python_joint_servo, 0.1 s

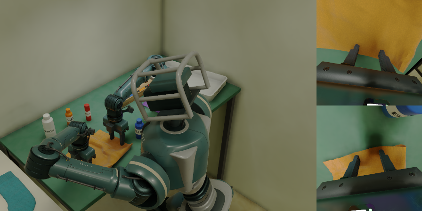R joints 104 38 -101 123 98 -82 4, 353 -109 14, 0 0 -100, -98 17 0, 50. L joints 119 29 -119 115 -72 67 -24, 387 98 14, 1 0 -100, -98 17 0, 50. Torso joints 247. Base. Camera -337 871 1073, 36 -72 -59, -90 -44 -1
right.servo_j([1.818, 0.656, -1.768, 2.145, 1.710, -1.425, 0.063])
right.gripper.move(0.050)
left.servo_j([2.083, 0.505, -2.086, 2.008, -1.251, 1.177, -0.422])
left.gripper.move(0.050)
torso.move(0.247)
base.move(0.000, 0.000, 0.000)

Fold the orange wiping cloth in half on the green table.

right.servo_j([1.814, 0.656, -1.772, 2.145, 1.704, -1.421, 0.063])
right.gripper.move(0.045)
left.servo_j([2.077, 0.502, -2.090, 2.008, -1.258, 1.171, -0.419])
left.gripper.move(0.045)
torso.move(0.246)
